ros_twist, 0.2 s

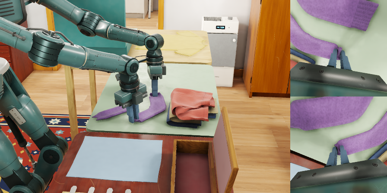R 538 -29 754, 7 8 -99, 62 78 11, 12. L 581 193 754, 3 -11 -99, -26 96 -12, 12. Base. Camera 778 -1211 1414, -15 89 -43, 99 16 0

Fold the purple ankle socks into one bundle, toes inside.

right_twist: {linear: {x: 0.004, y: 0.007, z: 0.002}, angular: {x: 0.17, y: -0.15, z: 0.00}}
right_gripper: {position: 0.006}
left_twist: {linear: {x: 0.001, y: -0.007, z: 0.001}, angular: {x: -0.21, y: -0.07, z: 0.01}}
left_gripper: {position: 0.006}
cmd_vel: {linear: {x: 0.000, y: 0.000}, angular: {z: 0.00}}
